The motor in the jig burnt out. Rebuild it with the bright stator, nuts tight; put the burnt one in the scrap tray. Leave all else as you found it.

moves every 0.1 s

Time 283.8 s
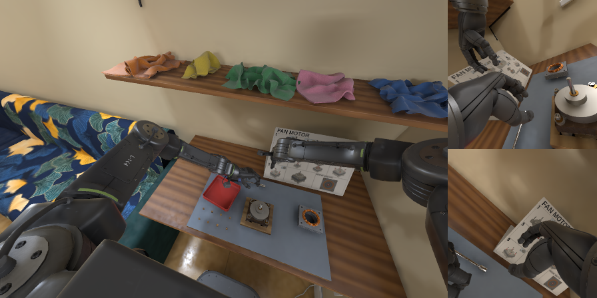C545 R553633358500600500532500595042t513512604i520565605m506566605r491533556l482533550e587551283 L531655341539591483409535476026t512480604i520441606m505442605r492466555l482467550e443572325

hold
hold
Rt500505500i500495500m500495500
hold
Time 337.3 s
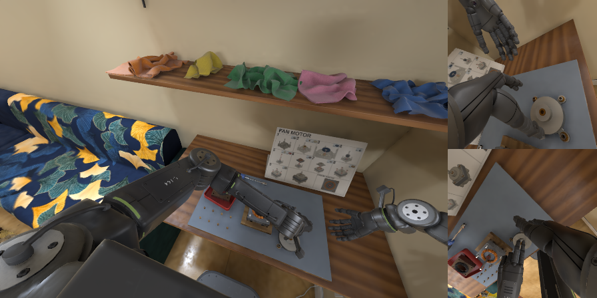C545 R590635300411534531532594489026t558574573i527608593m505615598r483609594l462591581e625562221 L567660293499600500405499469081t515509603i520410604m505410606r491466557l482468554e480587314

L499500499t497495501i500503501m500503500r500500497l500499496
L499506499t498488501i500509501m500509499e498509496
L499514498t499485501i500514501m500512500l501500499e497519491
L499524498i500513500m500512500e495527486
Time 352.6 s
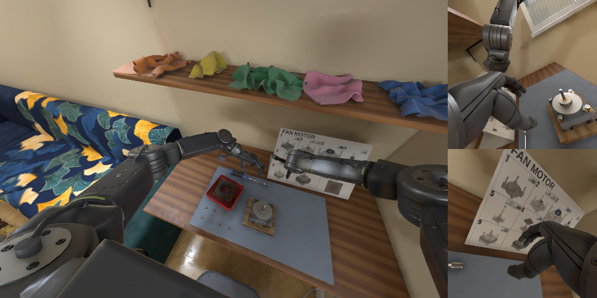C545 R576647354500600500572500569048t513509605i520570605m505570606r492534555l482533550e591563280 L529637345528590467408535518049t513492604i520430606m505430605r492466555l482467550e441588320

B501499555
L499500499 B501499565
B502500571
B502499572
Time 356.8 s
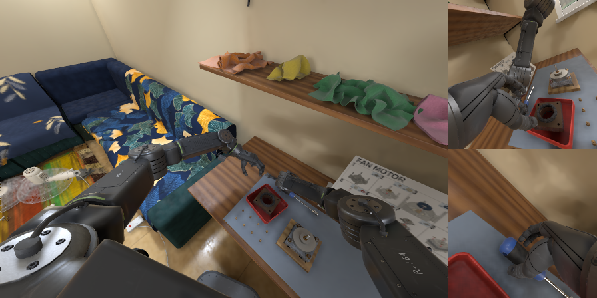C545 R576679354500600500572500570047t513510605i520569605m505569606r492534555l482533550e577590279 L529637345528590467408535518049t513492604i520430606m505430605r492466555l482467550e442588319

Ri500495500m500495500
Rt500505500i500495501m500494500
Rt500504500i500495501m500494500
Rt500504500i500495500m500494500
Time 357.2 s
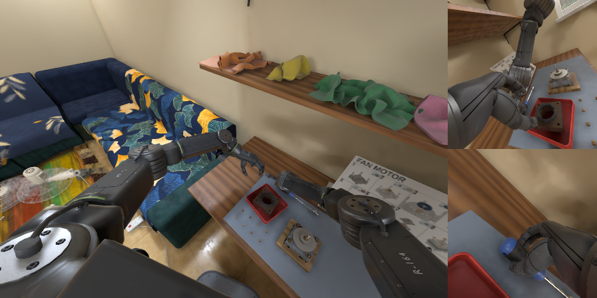C545 R576679354500600500572500570035t513516605i520564606m505563606r492534555l482533550e577590279 L529637345528590467408535518049t513492604i520430606m505430605r492466555l482467550e442588319

Rt500499500i500493500m500494500
Rt500499500i500492500m500494500
Ri500494500m500494500
Ri500495499m500499499
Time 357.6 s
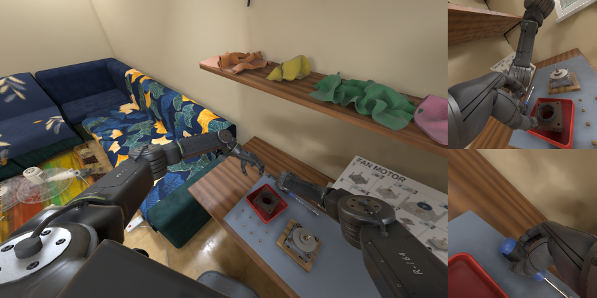C545 R576679354500600500572500570028t513515605i520556606m505556606r492534555l482533550e577590279 L529637345528590467408535518049t513492604i520430606m505430605r492466555l482467550e442588319

Rt500507499i499497499m500498499r500500499l501500499
Rr500500498l501500498
Rt500509498m500498499
Rt500507499r500500497l500500498
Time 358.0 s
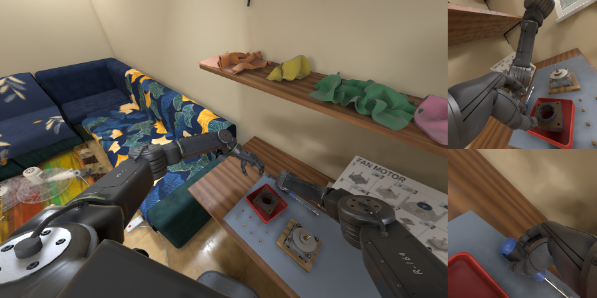C545 R576679354500600500572500570027t513516605i520555606m505556605r492534554l482533549e577590279 L529637345528590467408535518049t513492604i520430606m505430605r492466555l482467550e442588319

Ri500497499m500497499l500500498
Ri500496499
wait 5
R500498499
hold
hold
hold
R500491497
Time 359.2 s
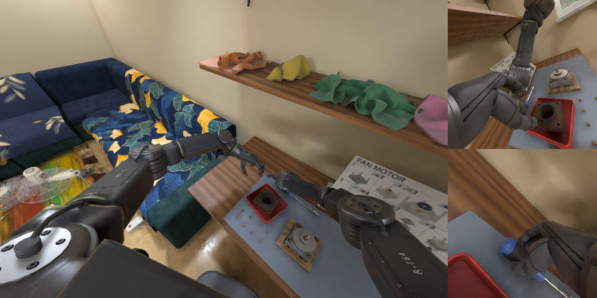C545 R576679354500600500572500570027t512516605i520555606m505556605r492534552l482533547e577590279 L529637345528590467408535518049t513492604i520430606m505430605r492466555l482467550e442588319

R501482496
R503472495
R506464493
R509457489e532468496
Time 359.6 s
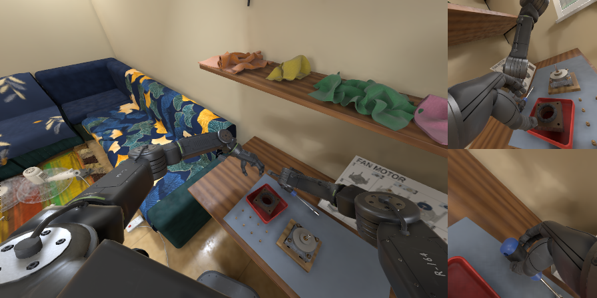C545 R577671353500600500572499570027t512516605i520555606m505556605r492534552l482533547e584585278 L529637345528590467408535518049t513492604i520430606m505430605r492466555l482467550e442588319

R512451485
R517448480
R521448476t502506499r500501499l500501499
R525450472
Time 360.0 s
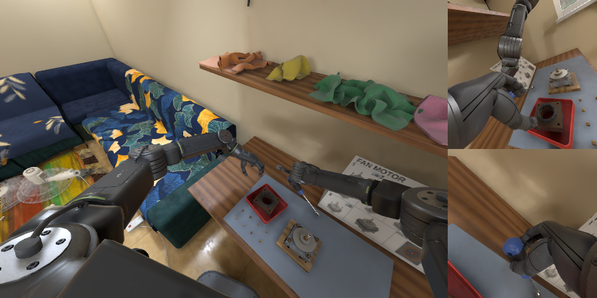C545 R583655347501600501572499570026t513517605i521555606m505555605r492534551l482533546e597573274 L529637345528590467408535518049t513492604i520430606m505430605r492466555l482467550e442588319

R529453468e539466471
R532458464e538468466
R534463462e535471463
R535470460
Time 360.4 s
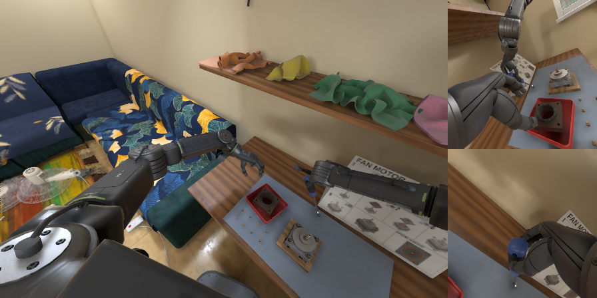C545 R593641336500600501572499570026t514517605i521555606m505555605r492534551l482534546e610563263 L529637345528590467408535518049t513492604i520430606m505430605r492466555l482467550e442588320

R536476460
R536483461
R534488463
R529493467t499506499
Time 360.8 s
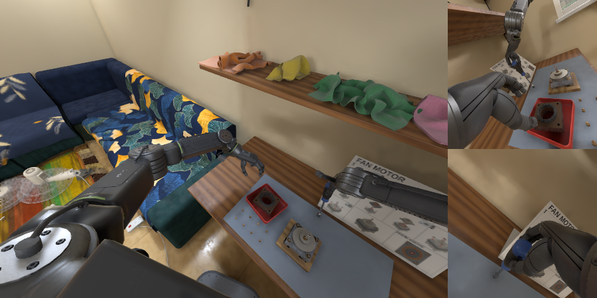C545 R604636325500600501572499570026t514517604i521555606m505555605r492534551l482534546e619558249 L529637345528590467408535518049t513492604i520430606m505430605r492466555l482467550e442588320

R524496472
R517499480e508496479
R512499486
R506500492
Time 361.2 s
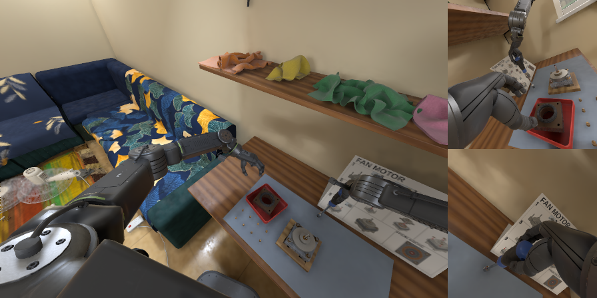C545 R610635318500600500572500570026t513517604i520555606m505555605r492534551l482534546e622557240 L529637345528590467408535518049t513492604i520430606m505430605r492466555l482467550e442588320

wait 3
Rt500504500i499498500m500498500
Rt500501500i500499500m500499500
Rt500499500i500501500m500501500
Rt500499500i500501500
Rt500498500i500502500m500502500
Rt500498500i500503500m500503500
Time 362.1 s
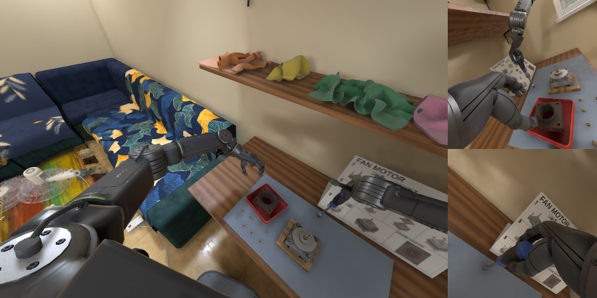C545 R611635318500600500572500570029t513515605i520556606m505557606r492534551l482534546e623557239 L529637345528590467408535518049t513492604i520430606m505430605r492466555l482467550e442588320

Rt500495500i500507500m500508500r500500501l500500501
Rt500491500i500513500m500513500r500500502
Rt500493500
Rt500497500r500500502l500500501
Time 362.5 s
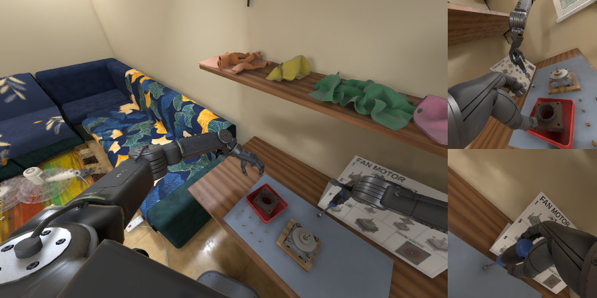C545 R611635318500600500572500570047t513508605i520567606m505568606r492534552l482534547e623557239 L529637345528590467408535518049t513492604i520430606m505430605r492466555l482467550e442588320

Rr500500502l500500501
Rt500501500l500500501
Rt500501500r500500502l500500501
Rl500500501
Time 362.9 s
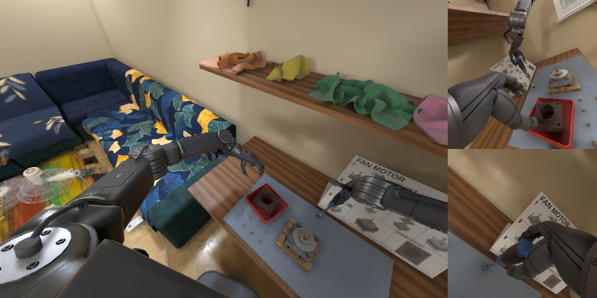C545 R611635318500600500572500570049t513508605i520570606m505570606r492534554l482534548e623557239 L529637345528590467408535518049t513492604i520430606m505430605r492466555l482467550e442588320

hold
Rl501499502
hold
R499499499500494500500l501500501
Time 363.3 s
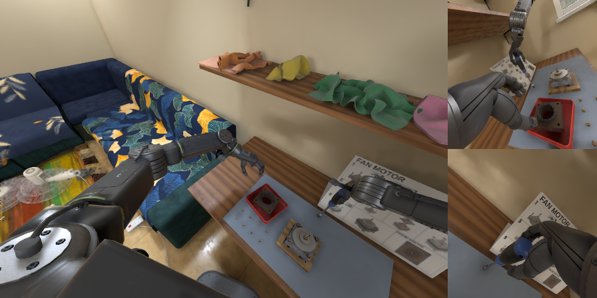C545 R611635318500600500572500570049t513509605i520570606m505570606r492534555l482533550e623557239 L529637345528590467408535518049t513492604i520430606m505430605r492466555l482467550e442588320

R499499499500487500500
R499498499500477500500
R499498499500469500500
R499498499500463500500
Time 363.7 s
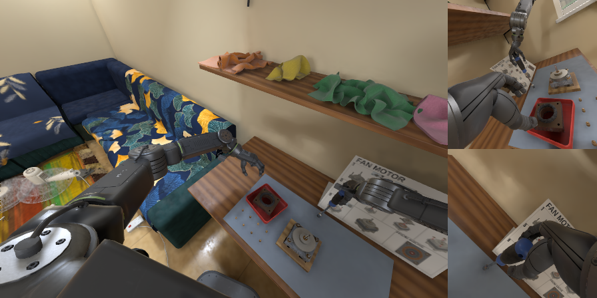C545 R611635318500600500556500583049t513509605i520570606m505570606r492534555l482533550e624556235 L529637345528590467408535518049t513492604i520430606m505430605r492466555l482467550e442588320

R498498500501460500500l500499500
R498498500501460500500e503497486
R498498499500459500500e502499491
R499497499500460500500e501502496
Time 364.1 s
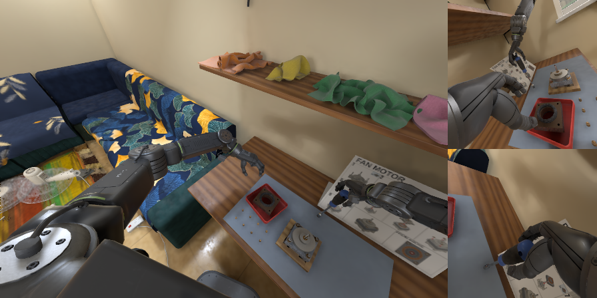C545 R610635318500600499514501599049t513509605i520570606m505570606r492534555l482532550e625556230 L529637345528590467408535518049t513492604i520430606m505430605r492466555l482467550e442588320

R499497500501460500500
R499497501501460500500
R499497501501460500500
R497497501501460501500
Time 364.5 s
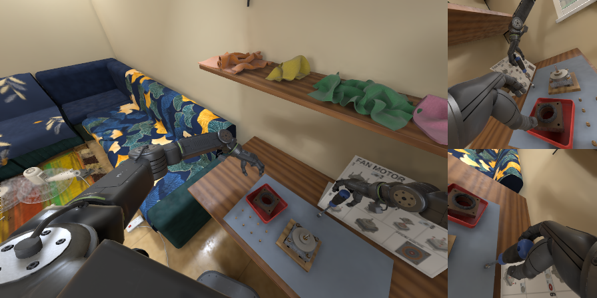C545 R611635318501600499470501595049t513509605i520570606m505570606r492534555l482532550e625557231 L529637345528590467408535518049t513492604i520430606m505430605r492466555l482467550e442588320

R496497500501461501500
R496497500501466501500
R497497500501473501500
hold
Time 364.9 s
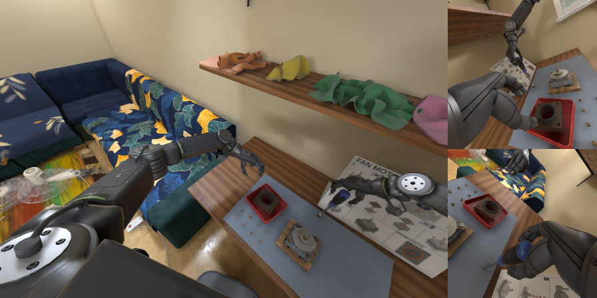C545 R610634318501600500436500577049t513509605i520570606m505570606r492534555l482532550e624561233 L529637345528590467408535518049t513492604i520430606m505430605r492466555l482467550e442588320

R498499499501492500500
R498499499500497500500
hold
hold
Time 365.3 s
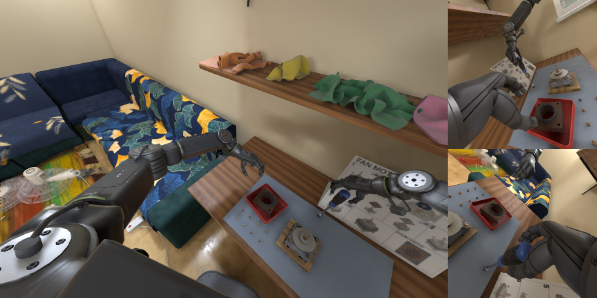C545 R610634318500600500431500572049t513509605i520570606m505570606r492534555l482532550e623562234 L529637345528590467408535518049t513492604i520430606m505430605r492466555l482467550e442588320

hold
Rt500505500i499496500m500495500
hold
Ri500496500m500495500
Rt500505499i500497499m500497499
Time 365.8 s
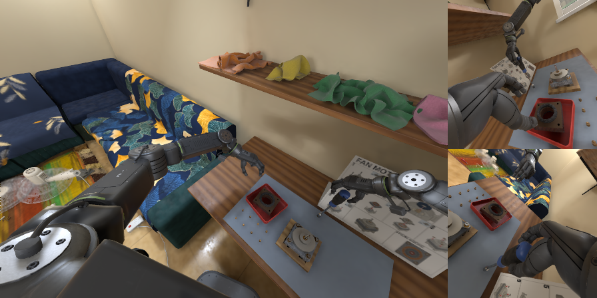C545 R610634318500600500431500572041t513513605i520566606m505566606r492534555l482532550e623562234 L529637345528590467408535518049t513492604i520430606m505430605r492466555l482467550e442588320

Rt501518496i499491498m500491497r500500498l500501498
Rt500501500i500499500m500499500r500499500l500501500
Rt500497501
R499499499t500493501i501503501m500503501l500500501
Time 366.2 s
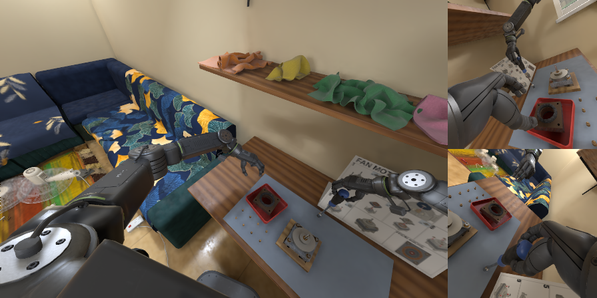C545 R610634318500600500431500572033t513518604i520563605m505563605r492534555l482533550e623562234 L529637345528590467408535518049t513492604i520430606m505430605r492466555l482467550e442588320

R500500500
R501501501
R501504502
R500509501
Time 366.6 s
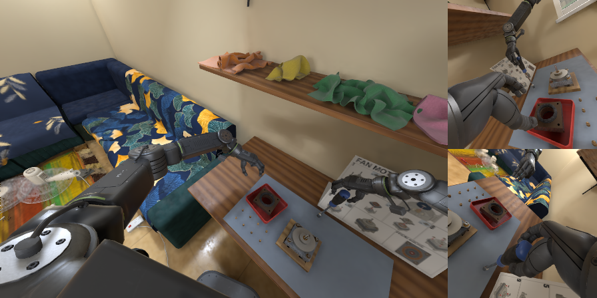C545 R610635319500600500431500572039t513513604i520565606m505565605r492533555l482533550e623563235 L529637345528590467408535518049t513492604i520430606m505430605r492466555l482467550e442588320

R499510501t500501500
R499507500
hold
hold
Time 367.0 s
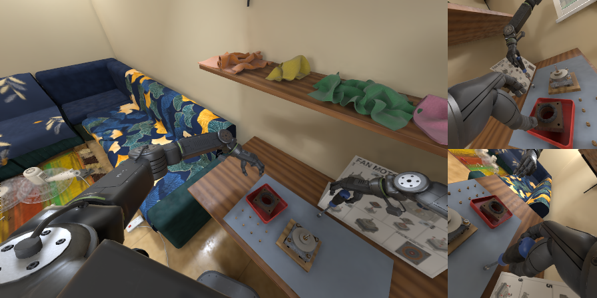C545 R610637319500600500431500572038t513514604i520565606m505565605r492533555l482533550e623564236 L529637345528590467408535518049t513492604i520430606m505430605r492466555l482467550e442588320

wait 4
R498499500
hold
hold
hold
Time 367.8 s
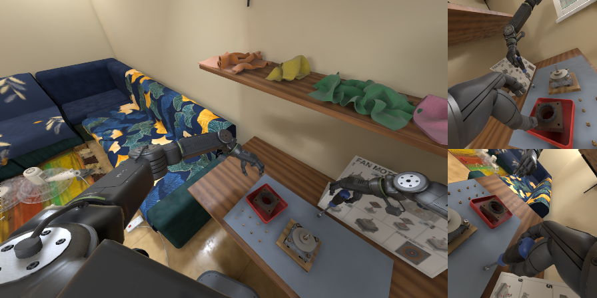C545 R610637319500600500431500572038t513514604i520565606m505565605r492533555l482533550e623564236 L529637345528590467408535518049t513492604i520430606m505430605r492466555l482467550e442588320

R498505498
R498512498
R498516497
R498516497
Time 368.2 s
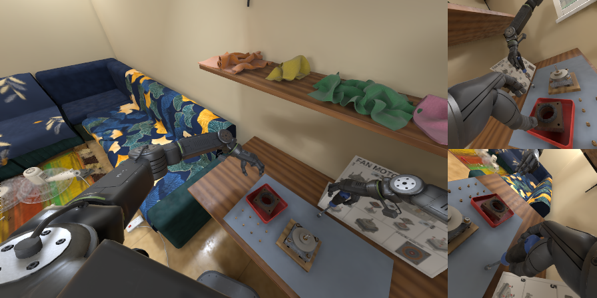C545 R610641319500600500431500572038t513514604i520565606m505565605r492533555l482533550e622566237 L529637345528590467408535518049t513492604i520430606m505430605r492466555l482467550e442588320

R498511497
hold
hold
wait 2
Rt500505500i500494500m500495500
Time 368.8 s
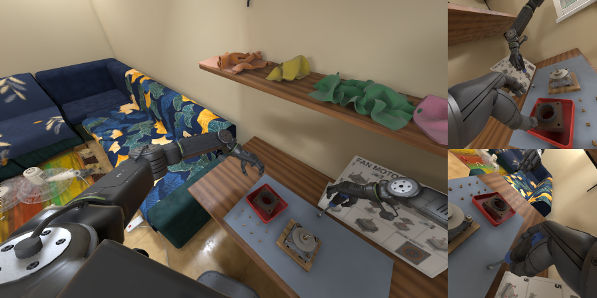C545 R610644318500600500431500572038t513514604i520565606m505565605r492533555l482533550e622567237 L529637345528590467408535518049t513492604i520430606m505430605r492466555l482467550e442588320

hold
Ri500494500m500495500
Rt500504500i500493500m500494500
Rt500504500i500493500m500495500
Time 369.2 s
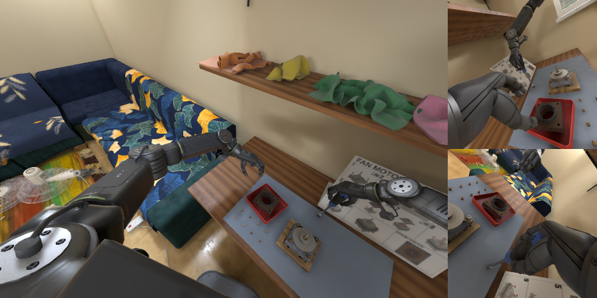C545 R610644318500600500431500572027t513519604i520558606m505559606r492533555l482533550e622567237 L529637345528590467408535518049t513492604i520430606m505430605r492466555l482467550e442588320

Rt500501500i500493500m500494500
Rt500499500i499499499m500494500
Rt500505499i499496499m500498499
Rt501512498i499494498m500498498r500501499l500500499
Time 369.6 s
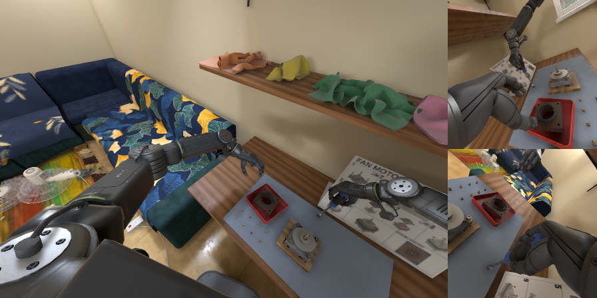C545 R610643318500600500431500572025t513517605i520555606m505554606r492533555l482533550e622567237 L529637345528590467408535518049t513492604i520430606m505430605r492466555l482467550e442588320

Rt501516497i499492498m500497498r500500497l500500498
Rt501512497i499493498l501500498
Rl501500498
Rr500500498l501501498
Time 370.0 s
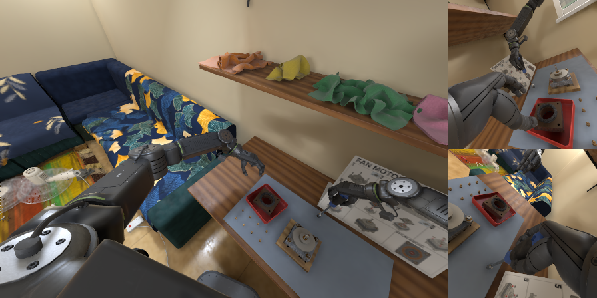C545 R610644318500600500431500572023t513520604i520555606m505555605r492533553l482533548e622567237 L529637345528590467408535518049t513492604i520430606m505430605r492466555l482467550e442588320

Rt501510498r500500498l500500498
hold
Rr500500498l500500498
L499501498500499500500
R499495500 L500509496500493500500
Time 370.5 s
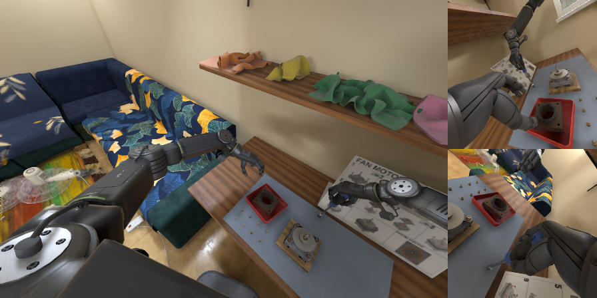C545 R610644318500600500431500572023t512519604i520555606m505555605r492533550l482534545e622567237 L529637345528590467408535517049t513492604i520430606m505430605r492466555l482467550e441588320

R498490500t501510498i499494498r500501498l500501498 L502519493500486500500
R495485500500501500500m500497499e501490500 L504532489500477500500
R490481500500503500500 L505541486500471500500
R478477500500508500500t501509499i499494499r499501500 L505540486501471500500
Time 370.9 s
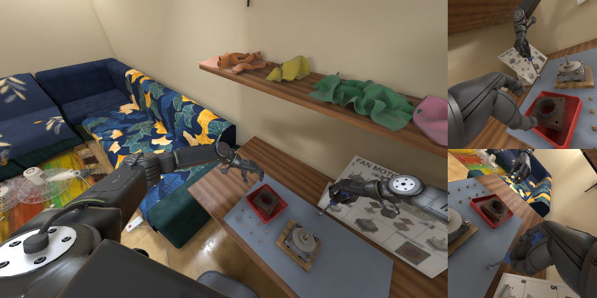C545 R608640319500600500432500573023t512519604i520555606m505555605r492534548l482535543e623565236 L531648342534591475406534494049t513492604i520430606m505430605r492466555l482467550e436593316

R466475502500513500500t502510498r499501500 L504533488501475499500
R455473503500516500500t502511498i499493499m500496499 L502520492501484499500
R449472504500518500500t502512497i499492498m500496498r500501499e500472505 Le497505497
R446471505501519501500e497468512 L499503498500497499500
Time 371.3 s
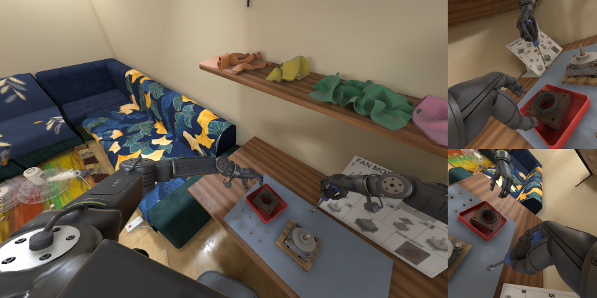C545 R595631320501600500446501584023t513519605i521555606m505555605r491535548l482535543e624558235 L533655340538591482409534478049t513492604i520430606m505430605r492466555l482467550e433596314

R444471505501521501500r500501499e495471516
R441473505500522501500
R438474505500524501500
R436475506500526501500
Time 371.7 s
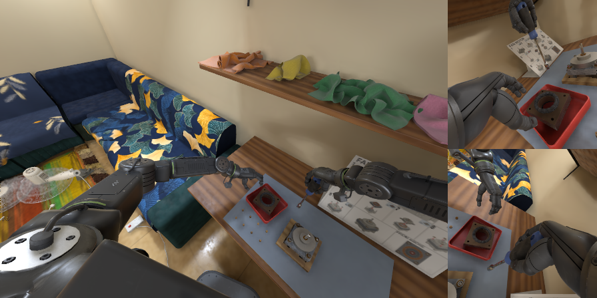C545 R576622322501600499468501595023t513519604i521555606m505555605r491536547l482535543e622549241 L533654340539590482409535477049t513492604i520430606m505430605r492466555l482467550e433596314

R435475508501528501500
R438477508502528500500
R442479507502526500500
R452483505502521500500
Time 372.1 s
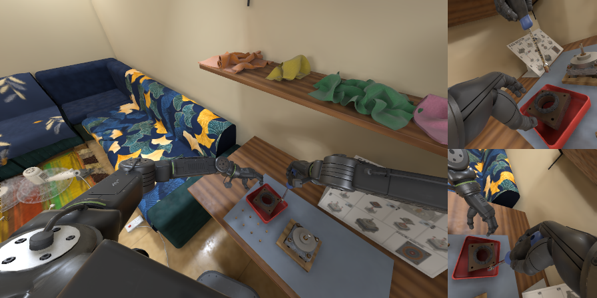C545 R557615324501600500497500600023t513519604i521555606m505555605r491536547l482535543e616550254 L533654340539590482409535477049t513492604i520430606m505430605r492466555l482467550e433596313

R464487503501516501500e476496535
R478492501
hold
hold
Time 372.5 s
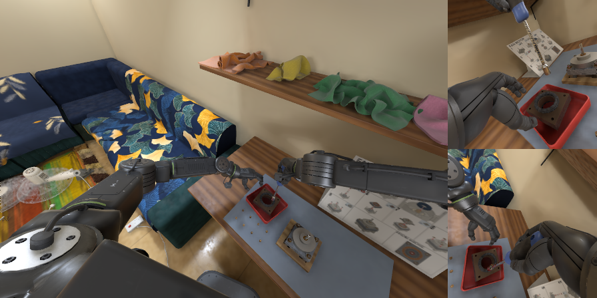C545 R549613325500600501508499600023t513519604i521555606m505555605r491536547l482535543e611549263 L533655340539590482409535477049t513492604i520430606m505430605r492466555l482467550e433596313

hold
hold
hold
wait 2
R500500498500501499500
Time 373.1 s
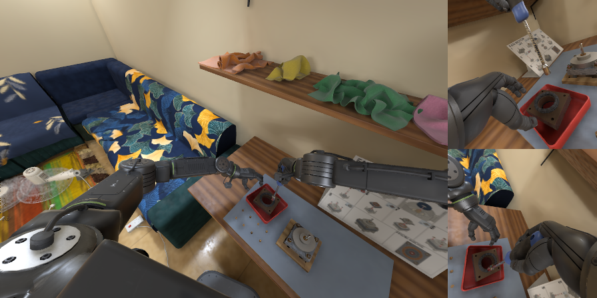C545 R549613325500600501508499600023t513519604i521555606m505555605r491536547l482535543e610549263 L533655340539590482409535477049t513492604i520430606m505430605r492466555l482467550e433596313

hold
hold
R500499499500500500500
hold
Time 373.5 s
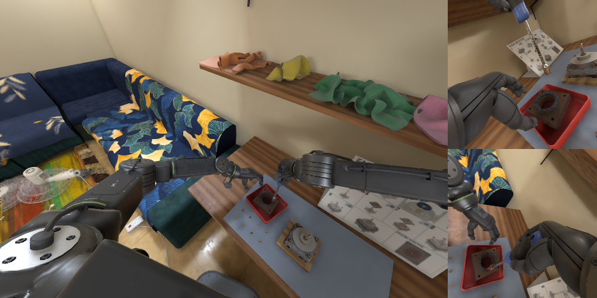C545 R550614325500600500509499600023t513519604i521555606m505555605r491536547l482535543e610549263 L533655340539590482409535477049t513492604i520430606m505430605r492466555l482467550e433596313

hold
hold
B500500496
B500500485
